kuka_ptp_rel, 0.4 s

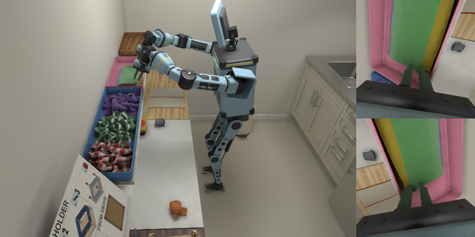R joints 108 13 -75 55 72 -90 -49, 651 -121 472, 42 1 -91, 91 -2 42, 20. L joints 107 11 -75 55 70 -90 -49, 653 109 472, 43 0 -90, -90 1 -43, 18. Torso joints 515. Base. Camera 467 1660 1348, -5 -78 -62, -100 5 2

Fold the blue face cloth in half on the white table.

R: PTP_REL {A1 1.98, A2 0.68, A3 0.83, A4 1.77, A5 0.07, A6 -1.44, A7 0.86}
R: GRIP(26.7)
L: PTP_REL {A1 2.21, A2 0.62, A3 0.33, A4 1.58, A5 0.60, A6 -1.31, A7 0.69}
L: GRIP(26.7)
